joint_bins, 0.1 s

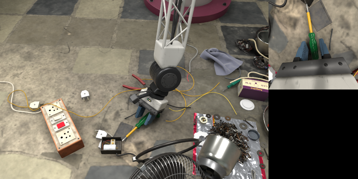R joints 56 87 28 43 64 -16 141, 537 -840 29, 6 -53 -85, -99 -11 0, 36. Camera 880 -1168 746, -50 41 -76, 64 77 -1

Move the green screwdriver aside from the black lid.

128 128 128 128 128 128 128 98
